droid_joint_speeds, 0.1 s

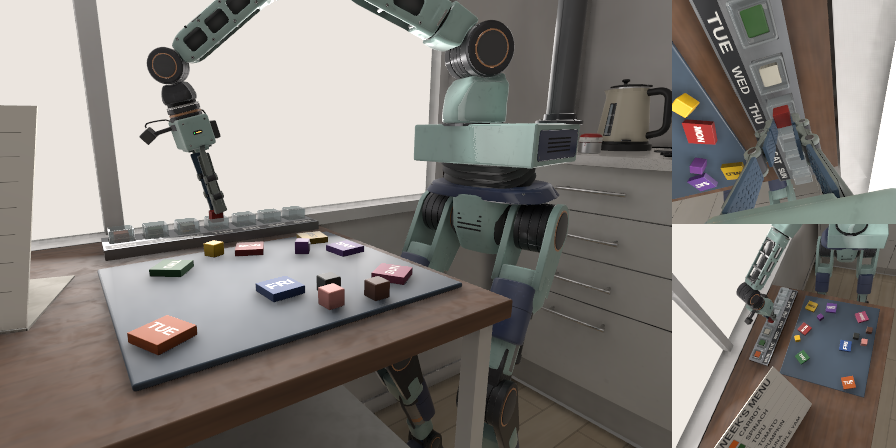R joints 31 59 -7 69 1 65 -26, 470 -345 79, -25 5 -97, -18 -98 -1, 24. Torso joints 370. Base. Camera 868 475 235, -66 -72 -23, -74 68 0

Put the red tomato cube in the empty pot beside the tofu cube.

[0.00, 0.05, 0.00, -0.01, 0.00, -0.04, 0.00, 1.00, 0.000, 0.000, 0.000, 0.00]
